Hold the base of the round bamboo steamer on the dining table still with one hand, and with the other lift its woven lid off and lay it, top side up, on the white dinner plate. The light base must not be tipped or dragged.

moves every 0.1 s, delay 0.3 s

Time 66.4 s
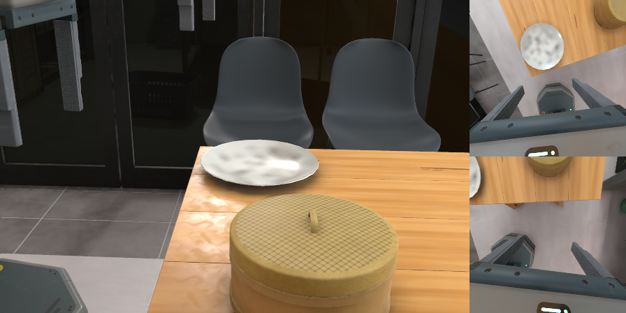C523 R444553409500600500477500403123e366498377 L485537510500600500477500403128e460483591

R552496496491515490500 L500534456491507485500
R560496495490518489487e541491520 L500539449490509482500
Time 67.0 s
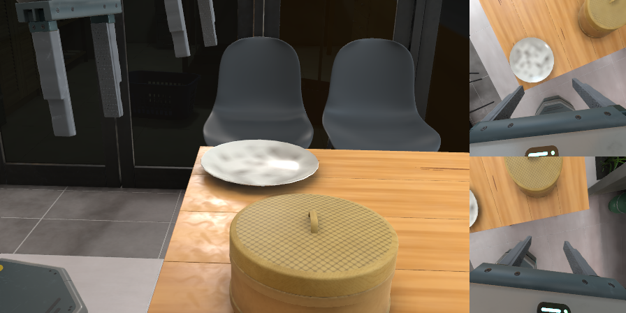C523 R462553408509599490460494409085e376496381 L486548496517598490469496405128e462487587

R566498493488520487500 L502540442488511480500e501529470
R566499493488520487487 L503540442488511480500
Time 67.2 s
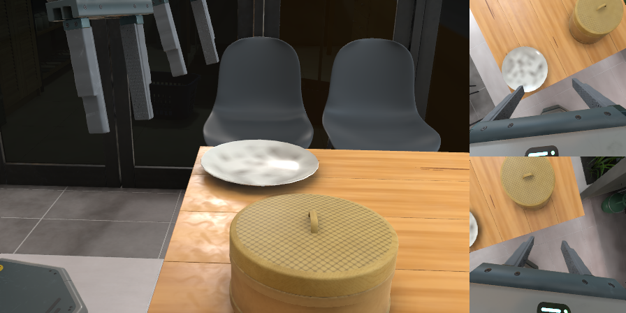C523 R472552406514597482450491414072e382494385 L486555487527595484464495407128e462491584

R565500493488520486500 L505539442488510480500
R564502494487520487487 L506539442488510480500
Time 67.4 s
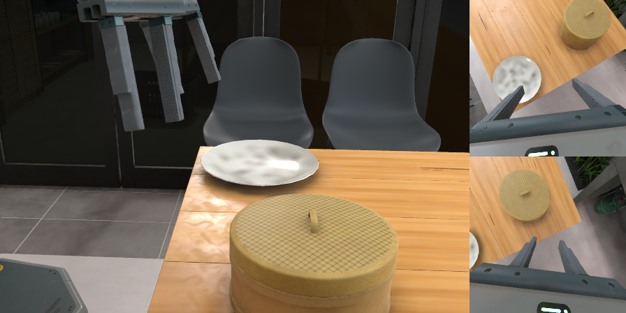C523 R482552405517595474440489420059e389493390 L486561478535591477458493410128e462494580

R563506494487520487500e552509551 L508538442488510480500
R563508494487520487500 L510538442488510480500
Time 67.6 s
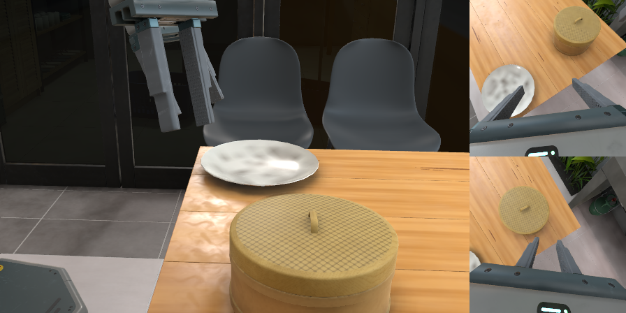C523 R492552404520592467432489428046e397493395 L487568469543585470452493412128e463498575

R560513494487520487500 L514537443488510480500
R556519494488520487500 L517535445488510480500e489553469
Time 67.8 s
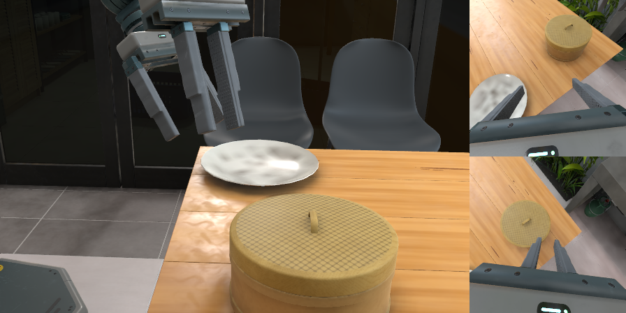C523 R502553403522588459424490436033e404494401 L488574460550578462447493416128e462504570

R548525495488518487500 L520532450489509481500e487551471
R537530496489516489500 L522527455490509482500e486547474
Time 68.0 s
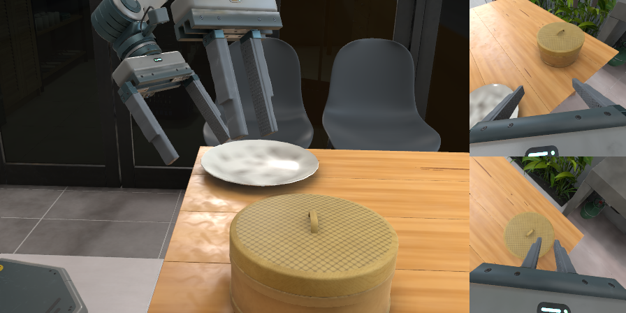C523 R512554402523584451417491446033e412495410 L490580450555570455442494419128e462511565

R524528497491513490500 L520521464492507485500
R512524499493510493500 L517515475494505488500
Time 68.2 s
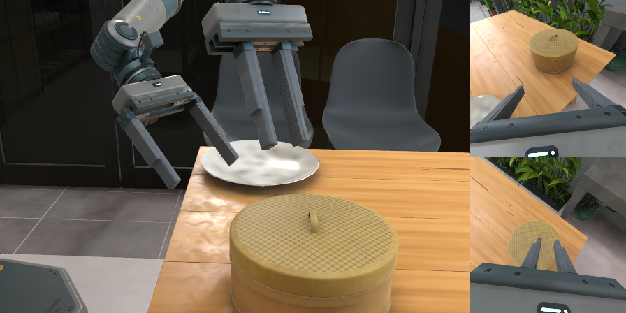C523 R521557401522580444411494455033e420499419 L493586442559562448437495422128e460520560

R504516499495506495500 L512508486
L507503493
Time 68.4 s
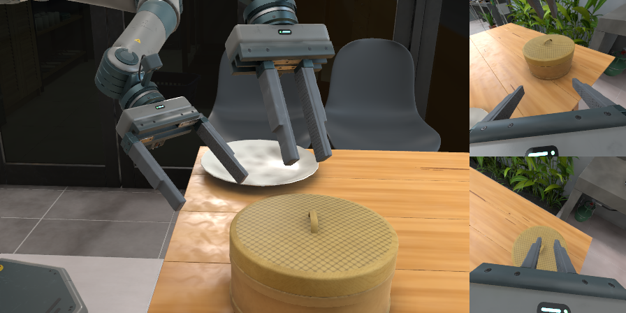C523 R527562400521575438407496464033e426504429 L496590435562553443433498426128e458526556

R499503501 L504500498499501498500
hold
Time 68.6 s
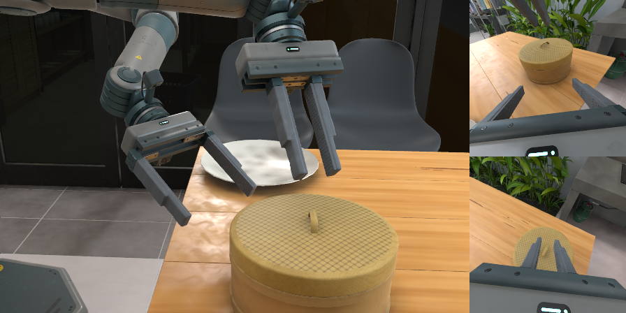C523 R529566400521572434405499469033e430508435 L499593430564548439431499428128e456532553

hold
L500499502
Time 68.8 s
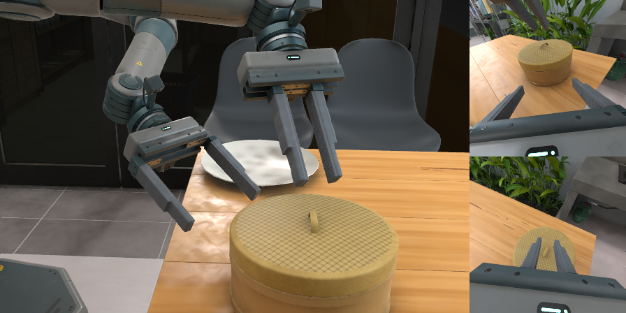C523 R529567400521571433404500470033e430510436 L500593429564546439431500428128e456534552

hold
hold
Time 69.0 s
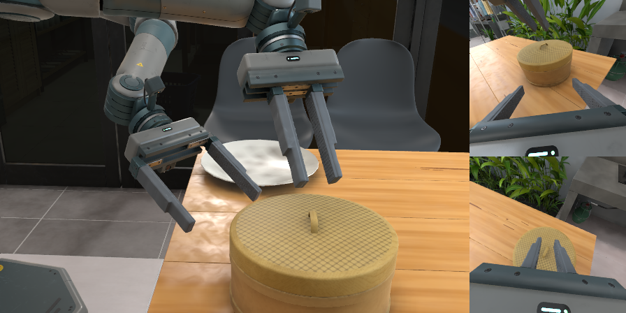C523 R529568400521571432404500470033e430510436 L500593429564546438430500428128e455535552

hold
R497497502 L498497502
hold
R497497502
L499498502
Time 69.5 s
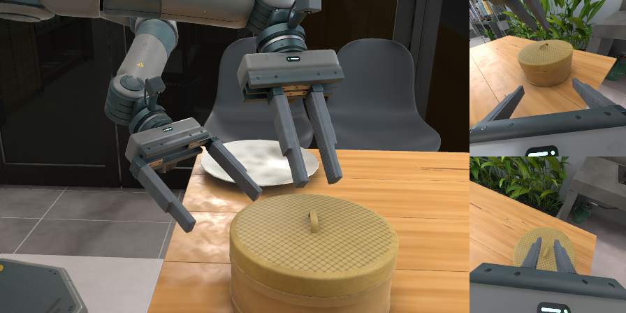C523 R529568400521571432404500470033e430510436 L500593429564545438430500428128e455535552

hold
hold
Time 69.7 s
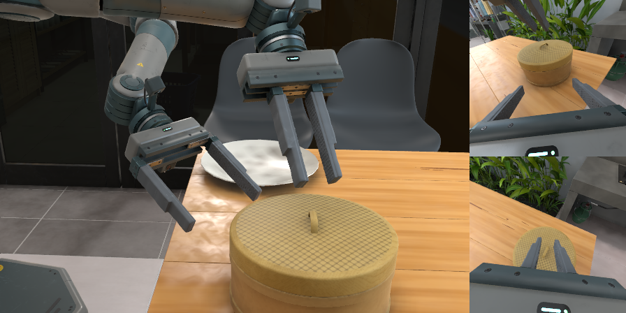C523 R529568400521571432404500470033e430510436 L500593429564545438430500428128e456535552

R498504501500501500497 L505503496
R498510500 L510508489
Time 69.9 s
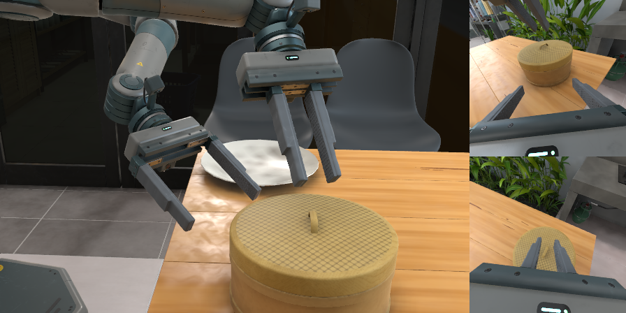C523 R529567400521571432404500470033e430510436 L500593429564545438430500428128e456535552

R498518500500500500497 L518514481
R498523499500500500500 L522518477499499500500
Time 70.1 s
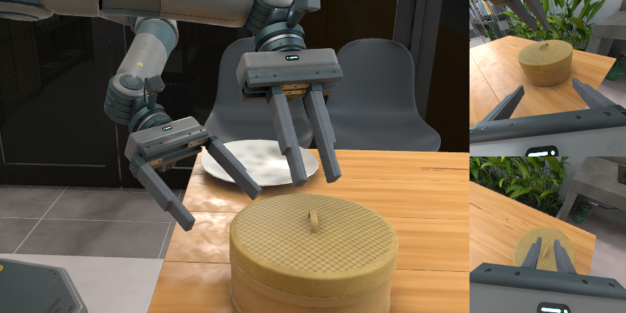C523 R529567400521571432404500470031e430510436 L500593429564545438430500428128e456535552

R498525499 L524518476e477516465
R498523500 L522517478
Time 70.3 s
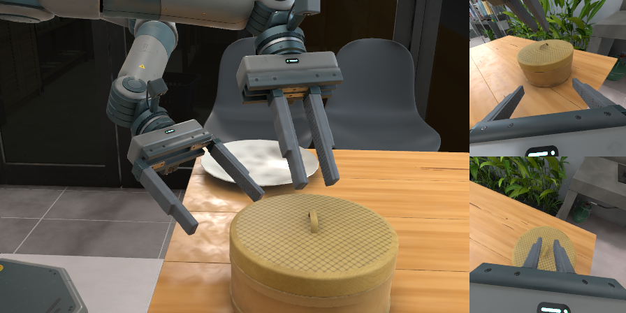C523 R529569400520571432404500471027e430511436 L502594428564545438430500428128e455536551

R499517501 L518512483
R498512502 L512508488500500500500
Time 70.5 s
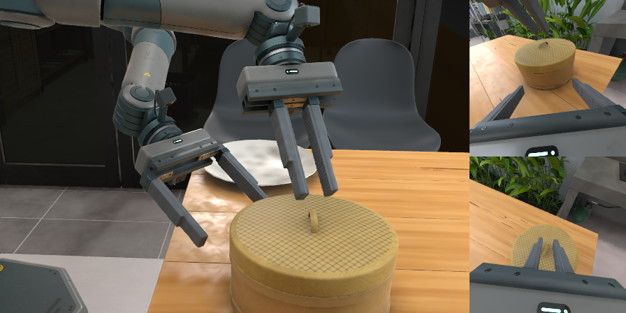C523 R529573399521571432404500471027e430513436 L506597424564545438431500428128e453538547

R498507501500500500497 L507504494
hold
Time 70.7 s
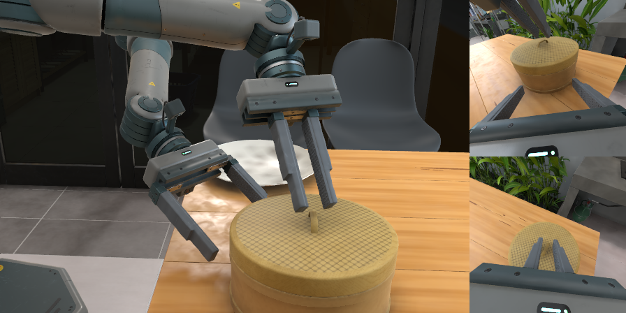C523 R529577399520571432404500471027e431515436 L510600420564545438431500428128e449540542

R498500501
L499498501500500500497
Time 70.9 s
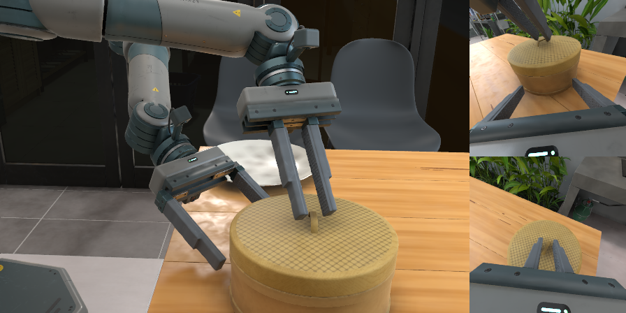C523 R529579399520571432404500471025e431517437 L512602418564545438431500428128e446542538

hold
R498498502500500500497 L499498501500500500497
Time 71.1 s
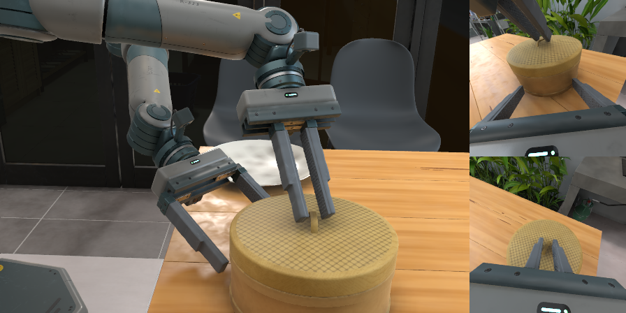C523 R529580399520571432404500471024e431518437 L512602418564545438431500428128e445542536

R498498502500500500496
hold
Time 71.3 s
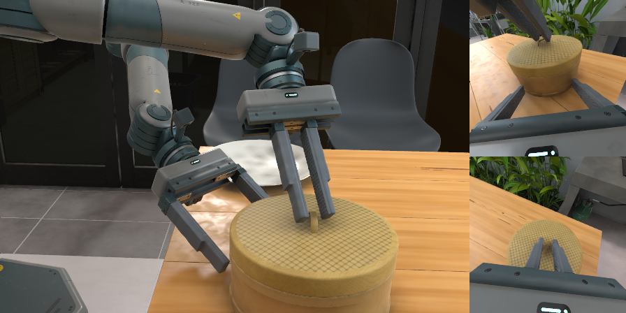C523 R529580399520571433404500471024e431518437 L512602417564545438431500428125e445542536

R498498501500500500497
hold
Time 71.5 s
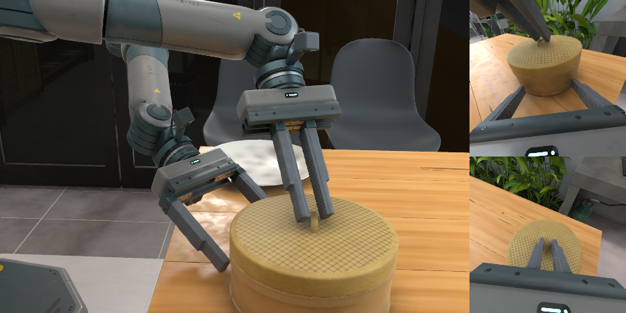C523 R529580399520571433404500471020e431518437 L512602417564546438431500428122e445542536

R498498501500500500497
hold
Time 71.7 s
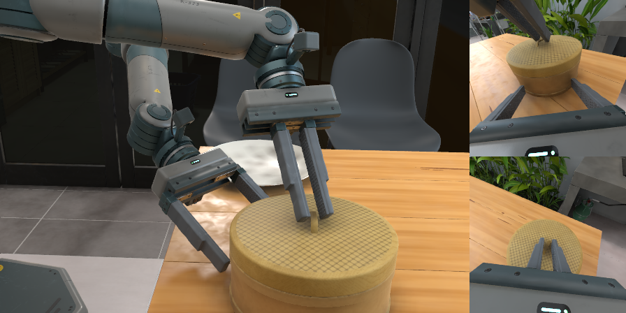C523 R529580399520571433404500471017e431518437 L512602417564546438431500428122e445542536

R498499501500500499497
hold
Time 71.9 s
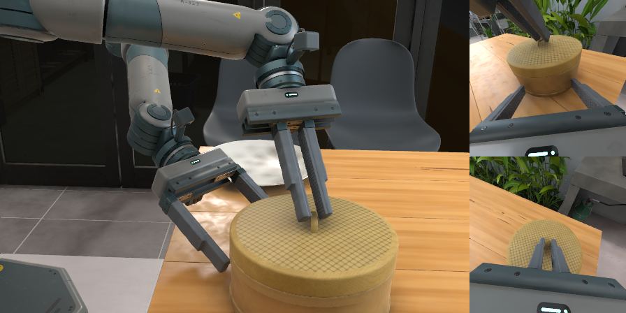C523 R529580399520571433404500471014e431518437 L512602417564546438431500428122e445542536

hold
R499500501500500500497
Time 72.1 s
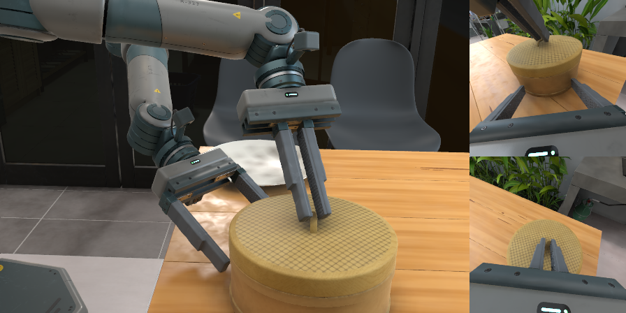C523 R529579399520571433404500471012e431518437 L512602417564546438431500428122e445542536

hold
R499500501500500501497
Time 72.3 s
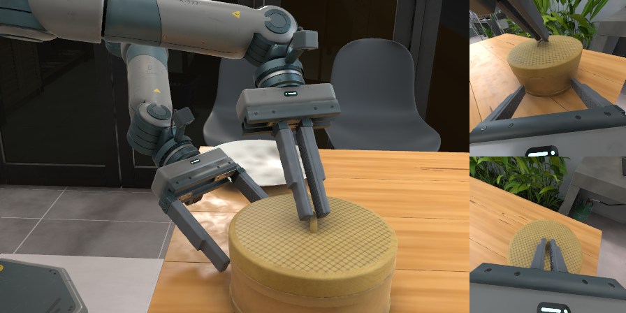C523 R529579399521571433404501471012e431517437 L512602417564545438431500428122e445542536

hold
hold
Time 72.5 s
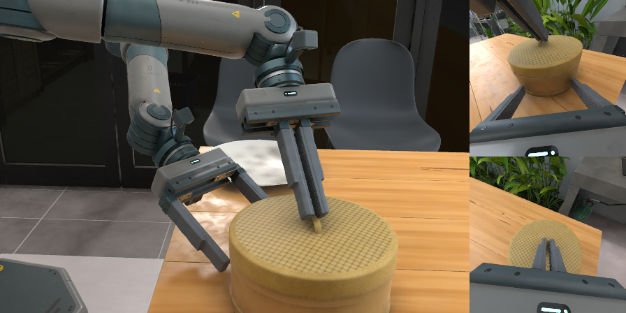C523 R529579399521571433404501471008e431517437 L512602417564546438431500428122e445542536

hold
hold
